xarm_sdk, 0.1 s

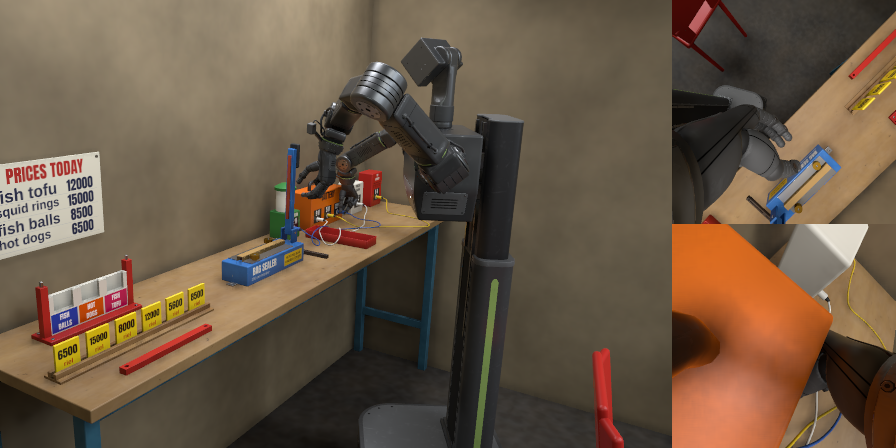R 293 -703 47, 29 33 -90, -51 -75 -43, 7, tips 10 29 104, 20 48 105, 4 49 105, -8 36 47, -19 36 43. L 411 104 303, 72 -34 -61, 45 -45 77, 26, tips 12 -20 105, 20 -59 105, 5 -58 105, -9 -34 56, -18 -33 50. Base. Camera 341 1667 627, -1 -97 -26, -100 0 4
right.set_servo_cartesian([292.8, -703.4, 47.4, -154.4, -2.7, -35.4])
right.set_gripper_position(72)
right.move_thumb(9.8, 29.4, 104.3)
right.move_index(20.0, 48.4, 104.6)
right.move_middle(4.1, 49.1, 105.1)
right.move_ring(-8.3, 35.8, 47.0)
right.move_little(-18.6, 35.6, 42.6)
left.set_servo_cartesian([410.9, 104.2, 302.6, 128.5, -9.9, 57.0])
left.set_gripper_position(278)
left.move_thumb(12.4, -19.5, 104.7)
left.move_index(19.9, -58.5, 105.2)
left.move_middle(5.0, -58.4, 105.5)
left.move_ring(-8.5, -34.0, 55.5)
left.move_little(-18.0, -32.5, 50.0)
base.move(0.0, 0.0, 0.0)

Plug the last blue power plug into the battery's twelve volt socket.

right.set_servo_cartesian([296.7, -705.0, 47.0, -154.3, -3.1, -35.4])
right.set_gripper_position(0)
right.move_thumb(17.8, 51.3, 95.3)
right.move_index(17.4, 37.7, 100.2)
right.move_middle(4.2, 37.1, 99.1)
right.move_ring(-8.3, 35.9, 46.8)
right.move_little(-18.3, 35.6, 42.6)
left.set_servo_cartesian([411.8, 103.9, 302.2, 128.6, -9.8, 57.0])
left.set_gripper_position(277)
left.move_thumb(12.5, -19.4, 104.6)
left.move_index(19.9, -58.3, 105.2)
left.move_ring(-8.5, -34.0, 55.6)
left.move_little(-17.4, -32.6, 49.3)
base.move(-0.1, 0.0, 0.0)
